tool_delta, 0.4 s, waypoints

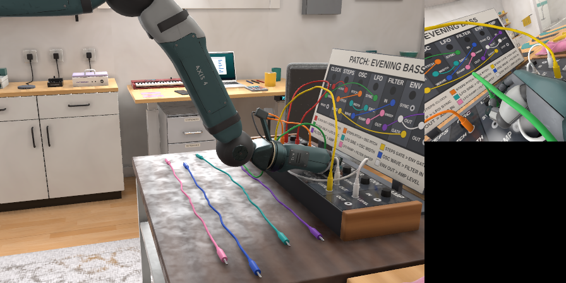R 254 308 900, 56 36 74, 80 -1 -60, 0, tips 21 37 106, 19 55 109, 7 45 62. Camera 1188, 0 28 96, 100 1 0

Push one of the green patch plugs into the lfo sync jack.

R496501501500499502501t499516491i503486489m500500503
